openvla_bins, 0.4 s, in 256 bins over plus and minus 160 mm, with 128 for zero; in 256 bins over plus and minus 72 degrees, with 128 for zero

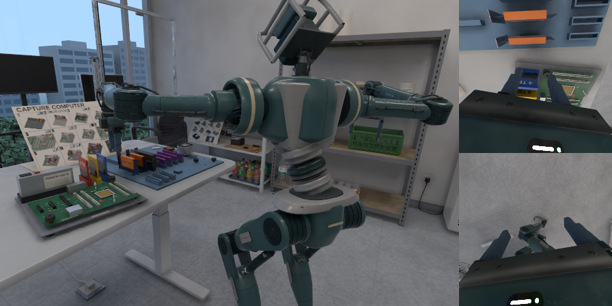R 638 -94 1253, -4 96 29, 76 22 -61, 110. L -434 -23 1007, -2 96 29, 65 24 -73, 52. Base. Camera 413, 3 -96 -28

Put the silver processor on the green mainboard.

128 128 128 128 128 128 255 128 128 128 128 128 128 121 199 106 119
